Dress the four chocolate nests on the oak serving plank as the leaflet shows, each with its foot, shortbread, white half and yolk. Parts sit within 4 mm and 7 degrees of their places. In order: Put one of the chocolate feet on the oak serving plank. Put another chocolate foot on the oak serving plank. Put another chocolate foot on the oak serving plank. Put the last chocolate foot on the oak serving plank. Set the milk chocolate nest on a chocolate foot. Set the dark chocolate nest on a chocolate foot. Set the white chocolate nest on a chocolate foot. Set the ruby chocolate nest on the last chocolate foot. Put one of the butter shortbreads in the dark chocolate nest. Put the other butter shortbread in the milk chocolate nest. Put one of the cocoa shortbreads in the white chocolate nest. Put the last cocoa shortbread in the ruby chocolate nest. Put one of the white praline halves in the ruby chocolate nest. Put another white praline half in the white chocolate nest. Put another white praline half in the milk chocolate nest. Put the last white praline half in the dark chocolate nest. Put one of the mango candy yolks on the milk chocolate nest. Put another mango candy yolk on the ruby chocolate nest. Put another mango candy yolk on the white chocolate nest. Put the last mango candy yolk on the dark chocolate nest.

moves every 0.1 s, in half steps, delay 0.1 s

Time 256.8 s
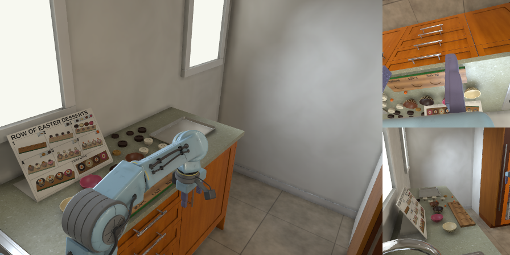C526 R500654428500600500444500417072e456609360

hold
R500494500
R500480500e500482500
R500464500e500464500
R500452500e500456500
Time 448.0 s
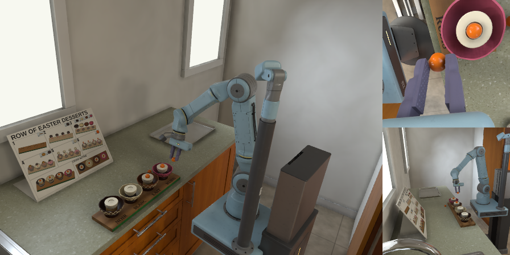C526 R485690548480594472418500557021e552593532

R424500418500500500500
R421500423
R419502427
R416502428
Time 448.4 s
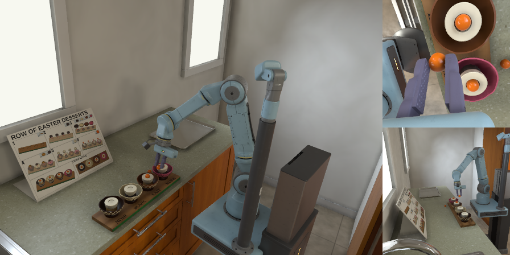C526 R468691531481594472418500557021e544594529

R418504428502498501500
R419506431
R429510441
R443514453
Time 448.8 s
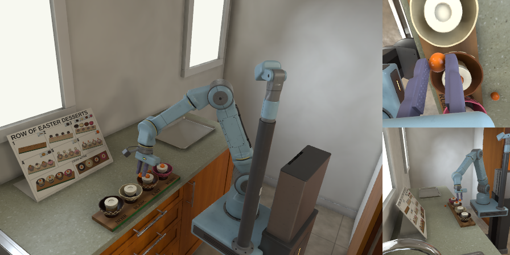C526 R451692516481594472417500556021e531599526

R464514469
R479514484
R491508495
hold
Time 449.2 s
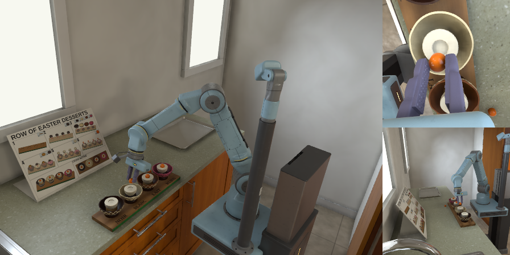C526 R444695510481594472417500556021e523602523

hold
hold
R497512496
R498522492497500501500
R498528492
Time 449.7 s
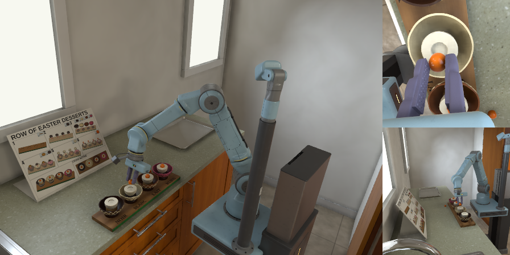C526 R444696509481594472417500556021e522603523

R499526497
R498522499
R500516500
hold
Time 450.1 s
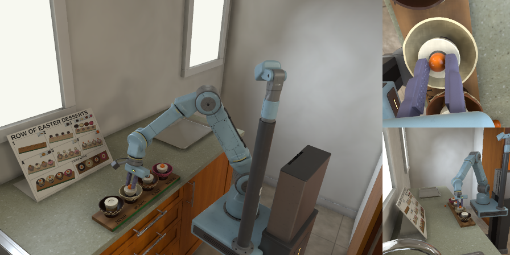C526 R443702508480594471417500556021e519605524

R500504500
hold
hold
hold
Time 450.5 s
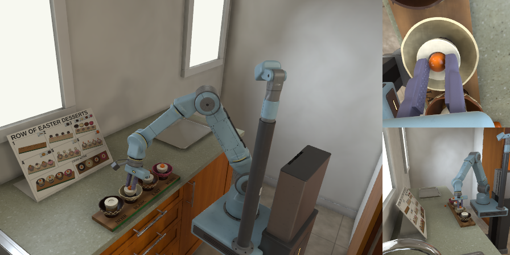C526 R443702508480594471417500556021e518605524

R500500500500500500504
hold
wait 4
R499498502
R498494504
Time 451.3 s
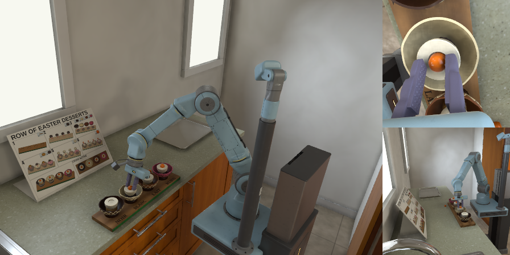C526 R443702508480594471417500556025e518605524

R498482504
R497472505
R497474523500496500500
R495480547500492500500
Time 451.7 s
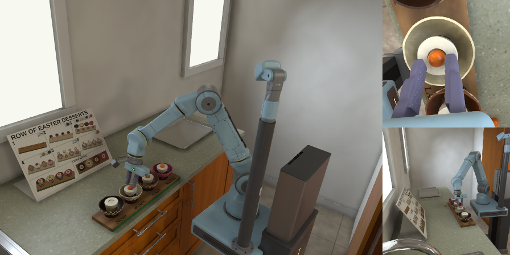C526 R443699509480594471417500556025e519604524

R494490565500482500500
R496498571500470500505
R497506573500464500500
R496506575500462500500
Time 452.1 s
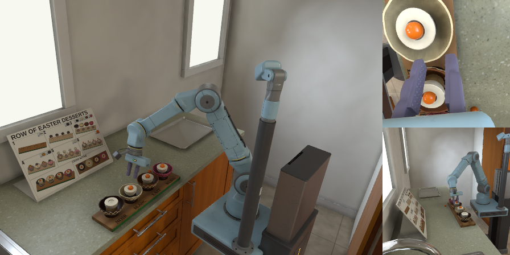C526 R442696521484594469410500544025e519605530

R499508574501462498500
R500510575501462498500
R503510574500462500500
R507510575500462500500
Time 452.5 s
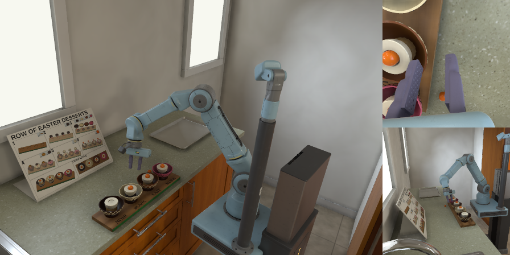C526 R442698538494594466401500517030e514610541

R517510573500462500500
R525510571500464500500
R536512563500464500500
R542518552500464500500
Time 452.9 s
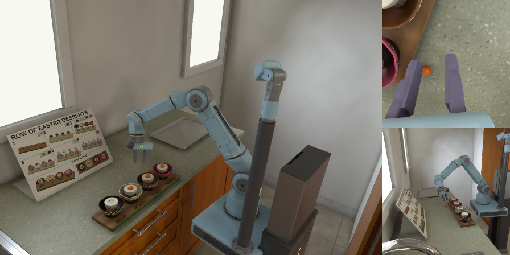C526 R445700554504594466401500489030e512614550

R538530539501470498500
R527540526501478498500
R514538512500486500500
R506528506
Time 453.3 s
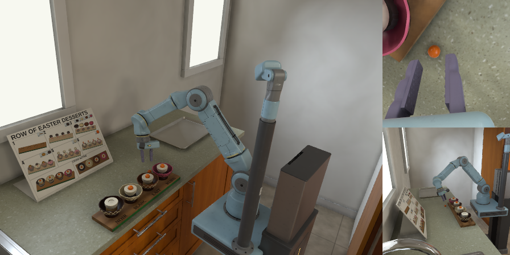C526 R453706563512594467406500467030e512616556

R502514501
hold
hold
hold
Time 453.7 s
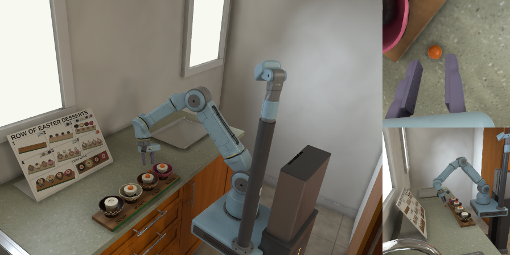C526 R454710563512594468407500464030e512617557

R502506501
R505514503
R509528505
R509540505500502500500
R508542502
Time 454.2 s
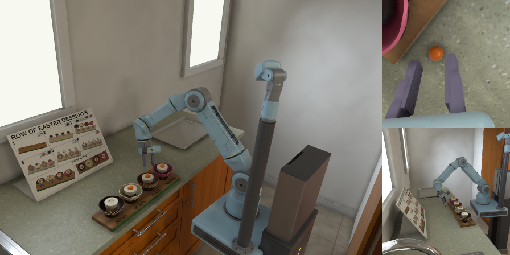C526 R455713564512594468407500464030e511618558

R504534502
R504520502
R504512502
hold
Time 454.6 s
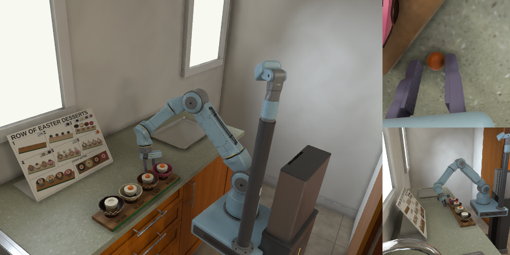C526 R456720564512594468406500465030e509620560

R502502501
R502500501500500500491
R502500501
hold
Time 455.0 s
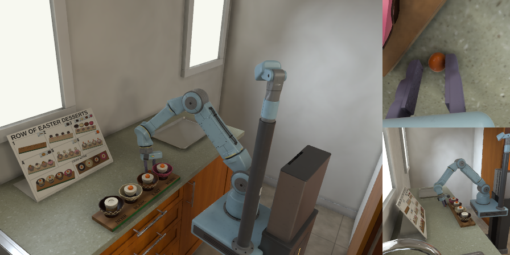C526 R457721565512594468406500465026e509621560

hold
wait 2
R500500500500500500504
hold
hold
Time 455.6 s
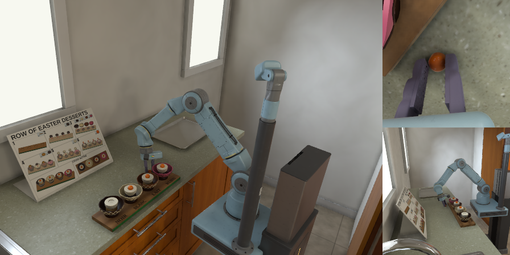C526 R457721565512594467406500465025e509621560

R500500500500500500495
hold
hold
hold
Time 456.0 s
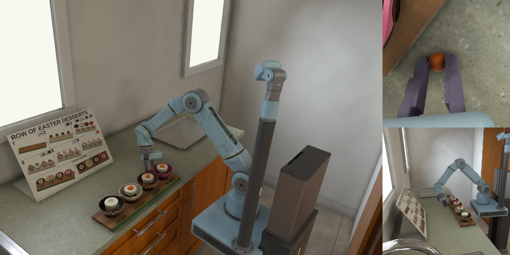C526 R457721565512594467406500465020e509621560

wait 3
R500496500
R500488500
R500474500
R498460499
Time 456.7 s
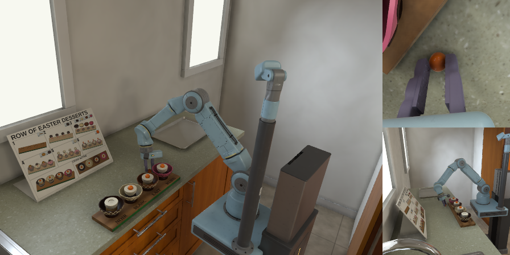C526 R457719565512594468406500465020e509620560

R497440496
R494420494
R488410489
R481412481
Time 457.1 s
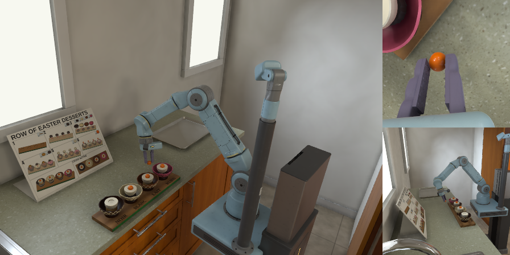C526 R456705564512594468406500465020e514615556

R473430470
R465452460
R456478447
R453496431
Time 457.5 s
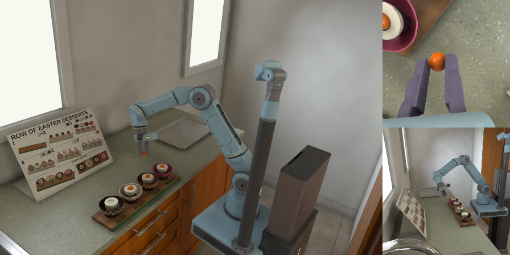C526 R449691557512594468406500465020e515612551

R457504415
R462506407
R469506401
R473506399
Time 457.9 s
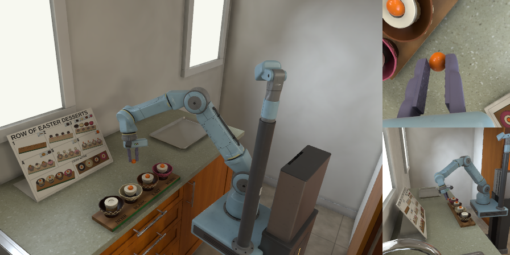C526 R440692538512594468406500465020e509614545

R477504399
R478504397
R480506398502498501500
R481506396
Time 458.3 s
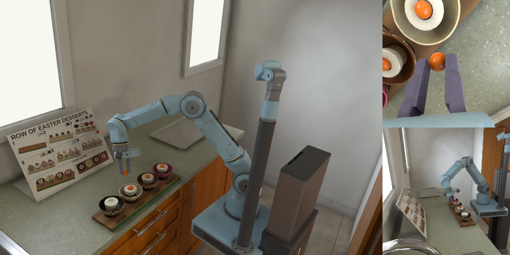C526 R435693516512594468406500465020e505615535

R483506397
R484504403
R487504415
R489504433
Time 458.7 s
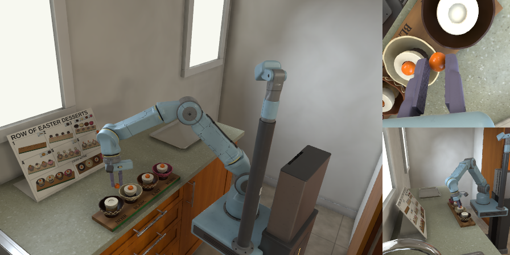C526 R431694495512594469407500464020e501618525

R492502455
R495502472
R498500487
hold
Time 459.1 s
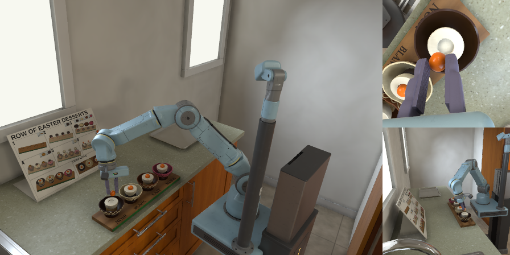C526 R430695486512594469407500464020e499620520

hold
hold
R497512494
R495524488498500499500
R494530490
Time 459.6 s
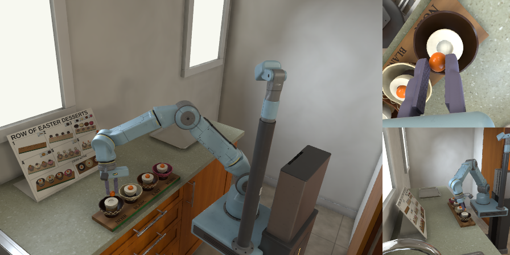C526 R430695485512594468407500464020e498621519

R497528496
R498520499
R500514500
R500508500
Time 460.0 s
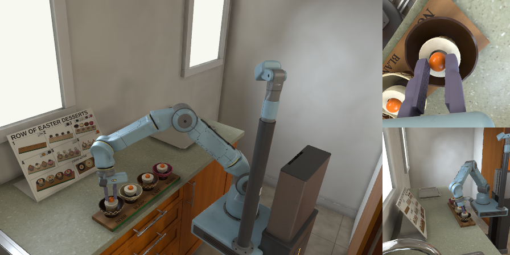C526 R429701484513594468407500464020e496623519

R500504500
R500502500
hold
hold
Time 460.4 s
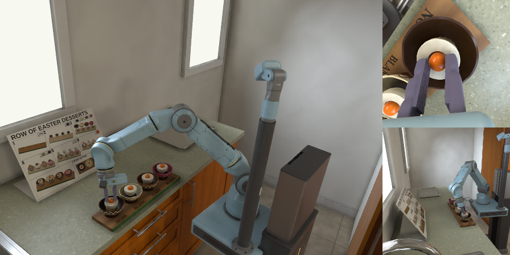C526 R429702484513594468407500464020e495624519

hold
R500500500500500500505
hold
hold
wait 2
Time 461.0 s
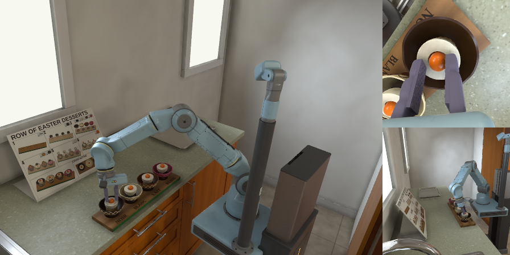C526 R429702484513594468407500464025e495624519

hold
R498498499
R498496499
R498486499
R498472499
R500452500
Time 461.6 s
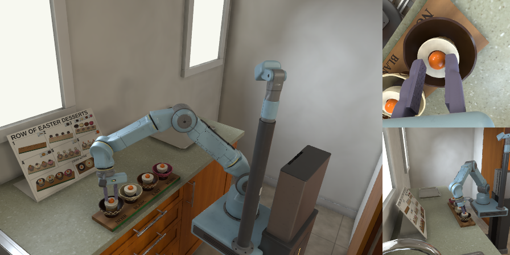C526 R428700483513594468407500464025e496623519

R502434501
R512416504
R522412505500500500540
R535426510500500500540
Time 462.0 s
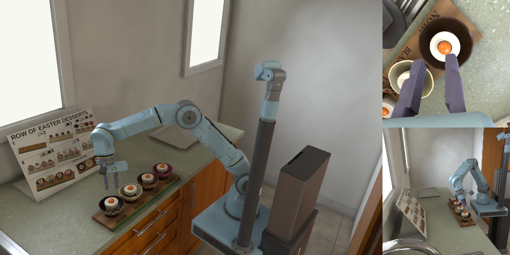C526 R430685484512594468407500464025e500619519

R540448510500500500540
R534470509500500500539
R524486506
R512498504
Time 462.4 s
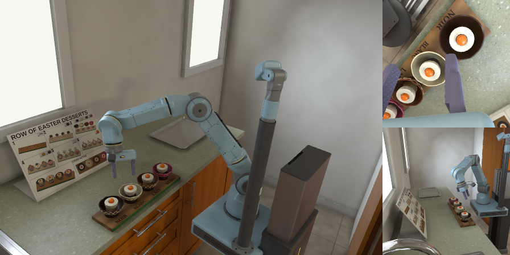C526 R438675486512594468406500465066e509611520

hold
hold
hold
hold
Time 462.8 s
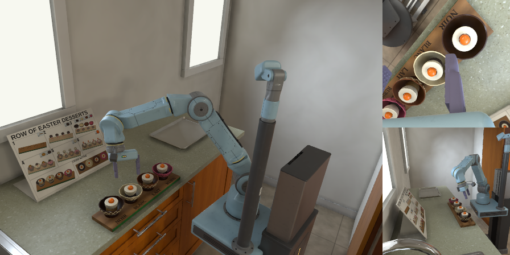C526 R438675486512594468407500464072e510610520

hold
hold
hold
hold
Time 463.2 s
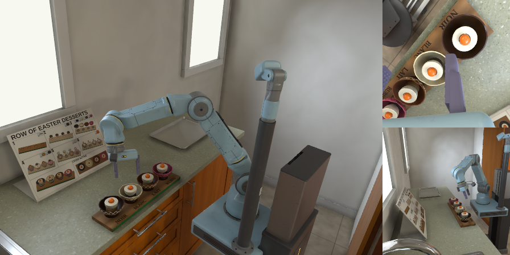C526 R438675486512594468407500464072e510610520

hold
hold
hold
hold
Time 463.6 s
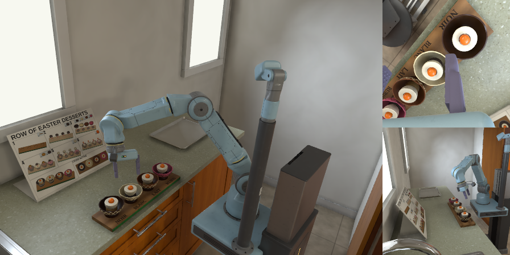C526 R438675486512594468407500464072e510610520

done
